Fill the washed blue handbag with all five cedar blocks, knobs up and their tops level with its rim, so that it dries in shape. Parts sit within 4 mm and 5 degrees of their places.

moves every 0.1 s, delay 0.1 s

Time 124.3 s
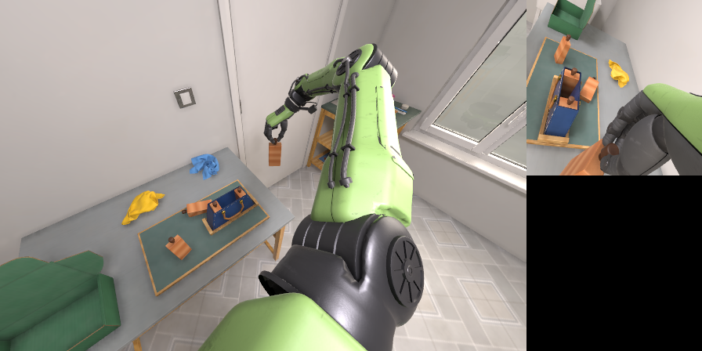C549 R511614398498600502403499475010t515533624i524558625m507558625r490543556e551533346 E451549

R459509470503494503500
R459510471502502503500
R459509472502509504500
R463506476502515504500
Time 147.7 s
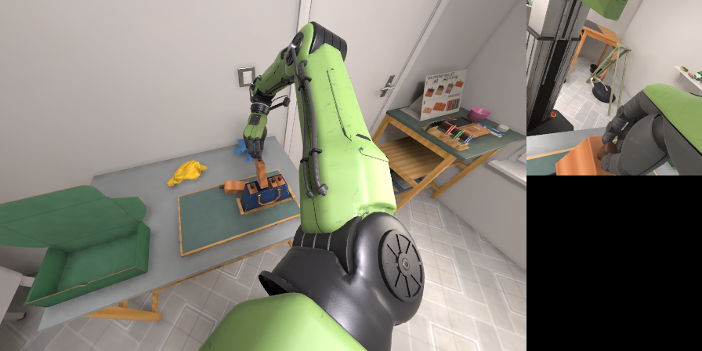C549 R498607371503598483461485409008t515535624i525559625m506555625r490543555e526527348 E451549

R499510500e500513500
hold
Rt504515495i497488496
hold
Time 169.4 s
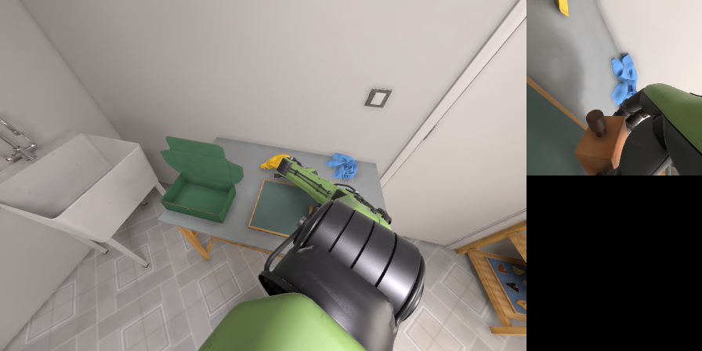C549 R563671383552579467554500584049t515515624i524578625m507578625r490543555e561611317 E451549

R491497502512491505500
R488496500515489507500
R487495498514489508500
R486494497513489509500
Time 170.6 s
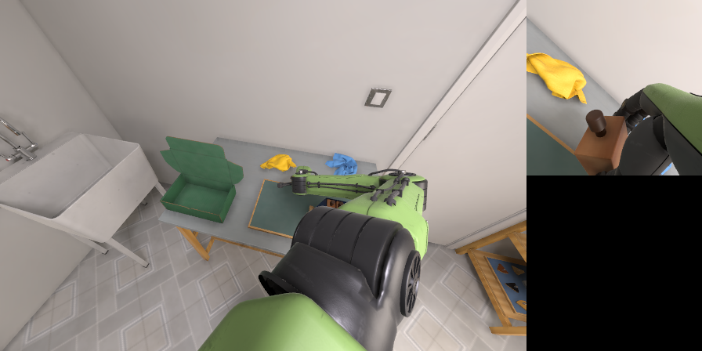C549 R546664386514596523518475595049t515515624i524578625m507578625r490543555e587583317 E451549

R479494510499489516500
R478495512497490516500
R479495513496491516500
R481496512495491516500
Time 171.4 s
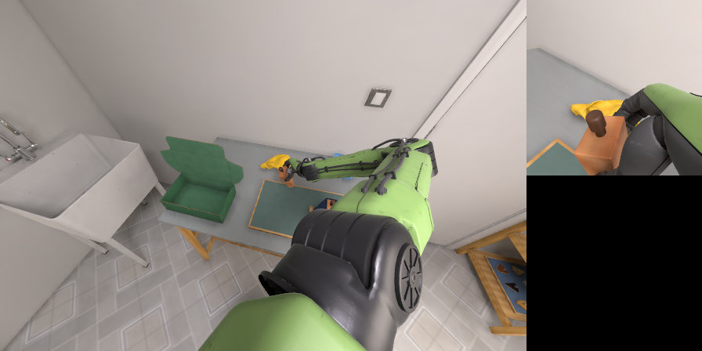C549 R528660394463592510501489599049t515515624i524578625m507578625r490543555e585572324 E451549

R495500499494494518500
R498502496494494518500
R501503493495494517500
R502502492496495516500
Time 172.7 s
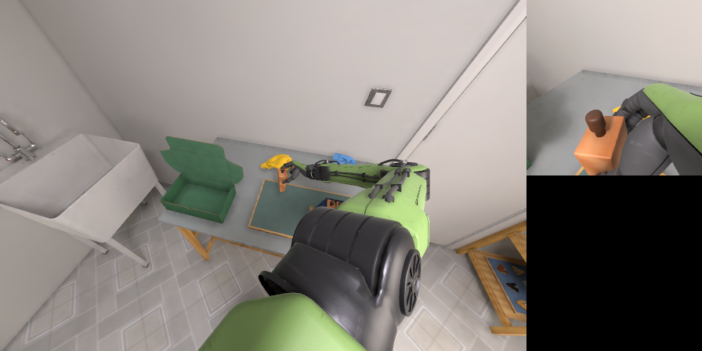C549 R526661390429570492489500599049t515515624i524578625m506578625r490543555e587585317 E451549

R499519501e500520501
R499514501e500515501
R500506500e500507502
Re500502501
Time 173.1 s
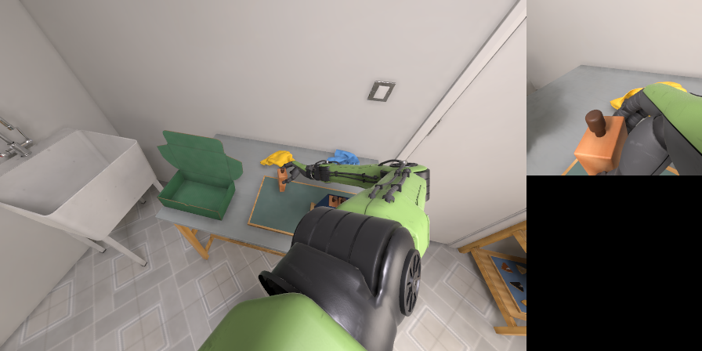C549 R526661390429570492489500599049t515515624i524578625m506578625r490543555e587584317 E451549

hold
hold
hold
R500500500t502519497i499491499m500490498
Rt500506500i500497500m500497500
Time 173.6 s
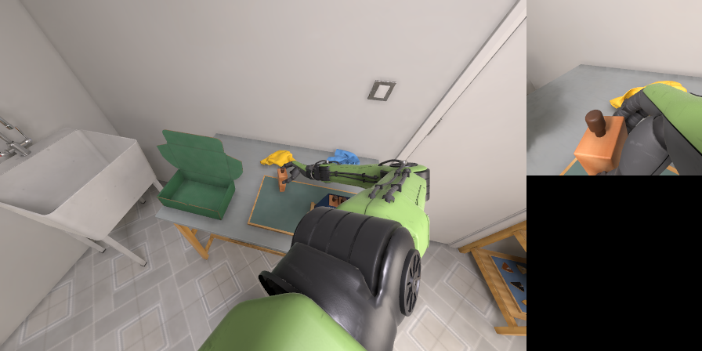C549 R526661390429570492489500599049t515515624i524578625m506578625r490543555e587584317 E451549

Rt500499500i500501500m500501500
Rt500498500i500502500m500502500
Rt500497500i500504500m500503500
Rt500496500i500504500m500504500r500500501
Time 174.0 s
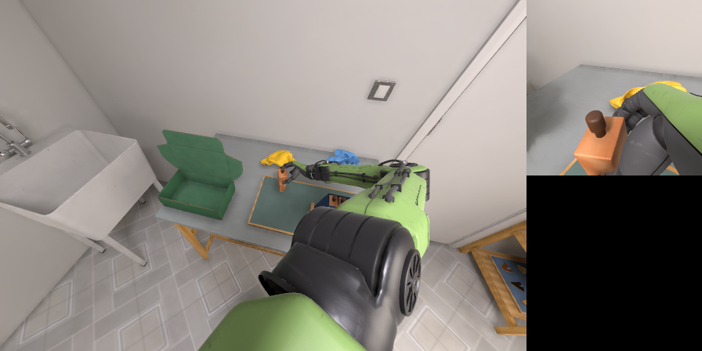C549 R526661390429570492489500599056t515511625i524582626m506581626r490543555e587584317 E451549

Rt500489500i500512500m500512500r500498505
Ri500510500r500497506
Rr500498507
Rt500498500r500499505
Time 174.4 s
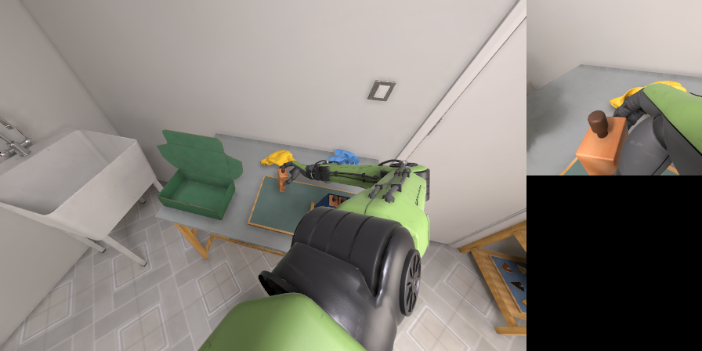C549 R526661390429570493489500599076t515501625i524592626m507592626r490540562e587584317 E451549

Rr500500504
hold
hold
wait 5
R499496500e500496500
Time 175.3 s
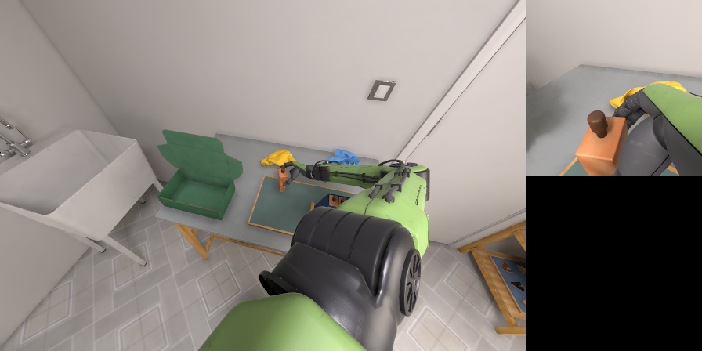C549 R526661390429570492489500599077t515501625i524592626m507593626r490540566e587584317 E451549

R499488500e500488500
R500479500e500479501
R500473499e500473502
R500471498e500471503
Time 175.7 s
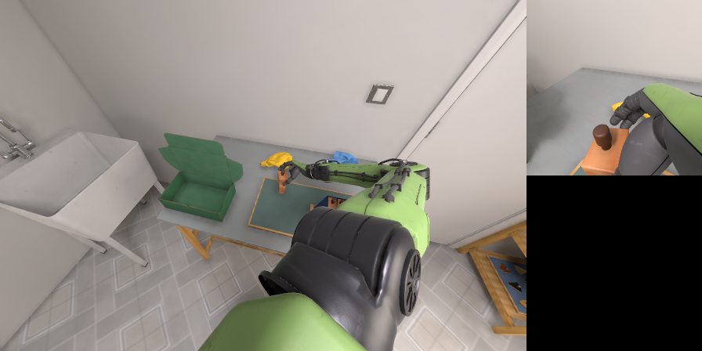C549 R526660391429570492489500599077t515501625i524592626m507593626r490540566e587583318 E451549

R500473498e500474502
R501475499e500476501
R501475499e500477500
R500476498e500477500
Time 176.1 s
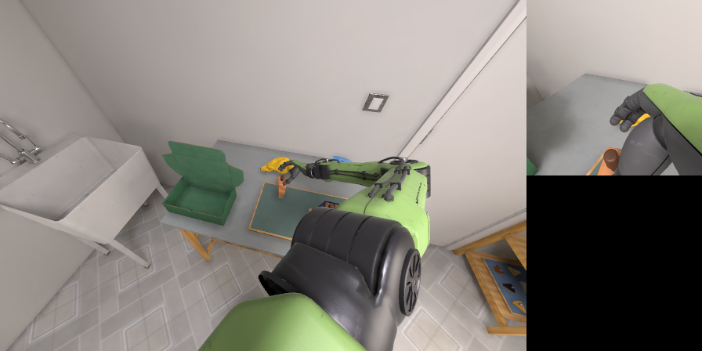C549 R526659391429570491488501599077t515501625i524592626m507593626r490540566e587582318 E451549

R500480498e500482497
R500488498e500490497
hold
hold
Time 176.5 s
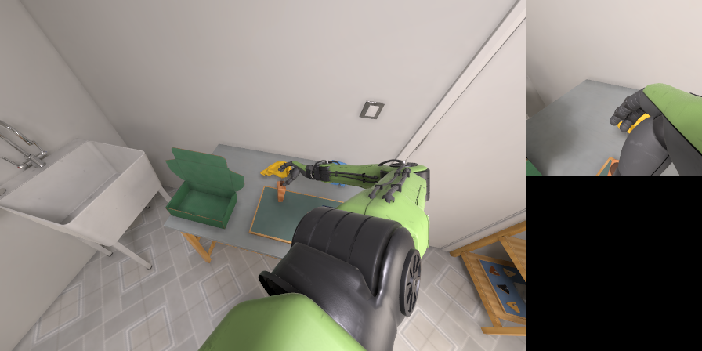C549 R526661390429570492489500599077t515501625i524592626m507593626r490540566e587584317 E451549

hold
hold
hold
B500500495
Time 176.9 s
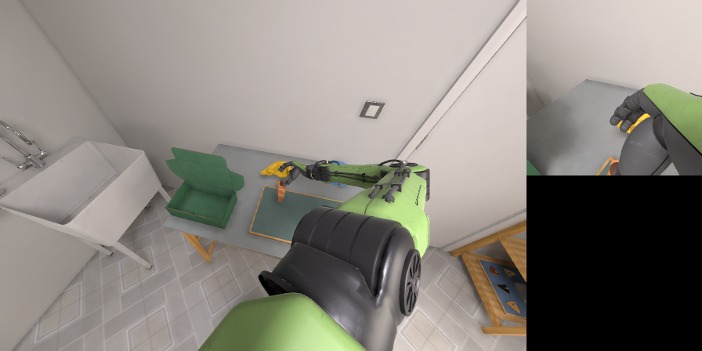C549 R526661390429570492489500599077t515501625i524592626m507593626r490540566e587584317 E451549

B500500481
R501500500 B500500462
B500500447
R503500500 B500500440
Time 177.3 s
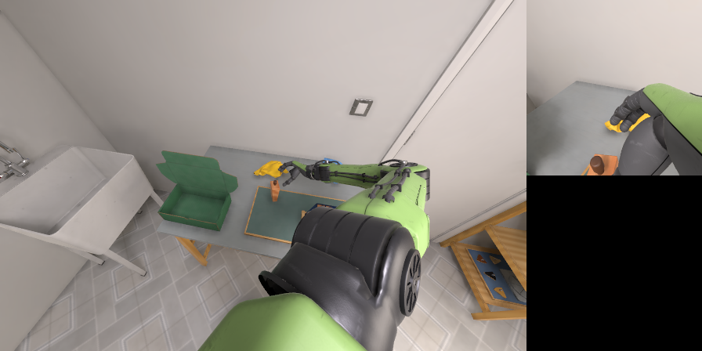C549 R526661390429570492489500599077t515501625i524592626m507593626r490540566e587584317 E451549

B500500442
B500500451
B500500468
R498499500
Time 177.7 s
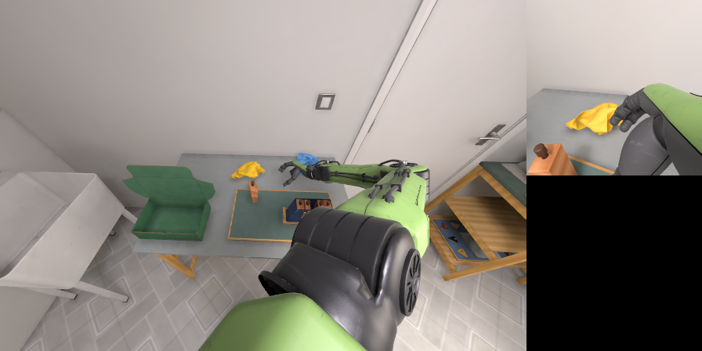C549 R526661390429570493489500599077t515501625i524592626m507593626r490540566e586584317 E451549

R497499500
hold
hold
hold
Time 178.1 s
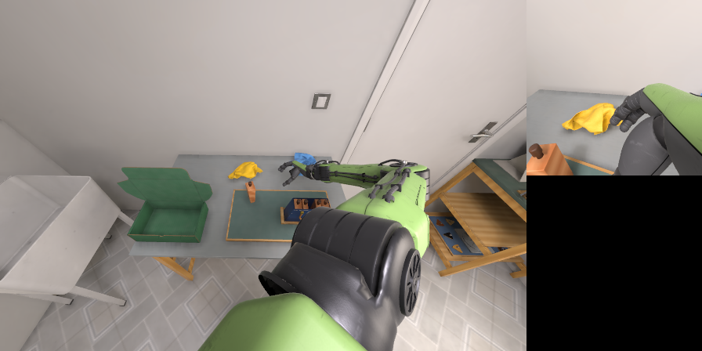C549 R526661390429570492489500599077t515501625i524592626m507593626r490540566e587584317 E451549

hold
R490492499497502493500t500504500i500495500m500494500
R480485499495504486500t500511500i500489500m500488500
R474482497496503481500i500489500m500488500
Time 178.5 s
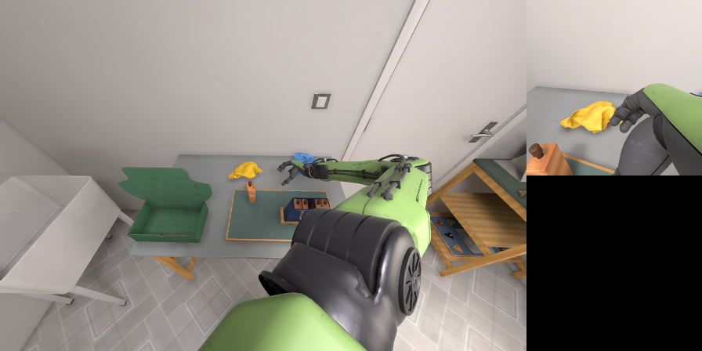C549 R522658390436576492492504600067t515505625i524587626m506587626r490540566e586575322 E451549

R475483496498501480500t500510500i500489500m500488500
R475485497500497481500t500509500i500489500m500494500
R474487499503494482500t500509500i500495500m500494500
R472490500505491483500t500499500m500498500
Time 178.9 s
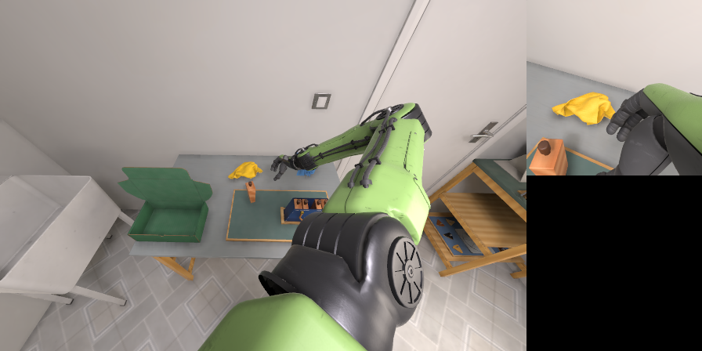C549 R512652389462592491490506599041t515518625i524574626m506575626r490540566e572552338 E451549

R470491500506489485500t500505499i499495499m500493499r500500499
R468491500506487487500t500503500i500498500m500498500r500500501
R468491500506486488500t500507499i499496500m500497499r500501500
R470490500506484490500t501514497i499494499m500494498r500501498
